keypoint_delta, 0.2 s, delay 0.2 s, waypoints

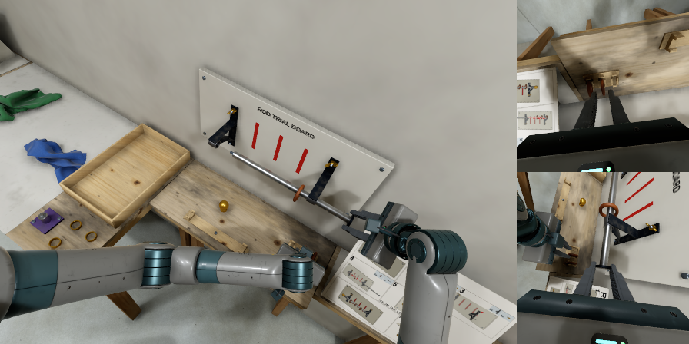R 330 632 350, -13 78 61, 45 -50 74, 33. L 255 856 343, 30 82 49, -85 0 53, 27. Base. Camera 951, 11 79 60, 99 -14 0

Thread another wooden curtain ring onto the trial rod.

R500500501503494506494505491 L505510505500500500500500500 B500500500
